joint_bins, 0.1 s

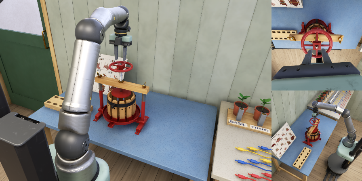R joints -6 25 4 70 -1 91 3, 566 82 425, -11 -1 -99, 11 -99 0, 34. Torso joints 504. Base. Camera -347 -400 832, 79 34 -51, 40 -92 2

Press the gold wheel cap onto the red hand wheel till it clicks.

128 128 128 128 128 128 128 79 128 128 137 128
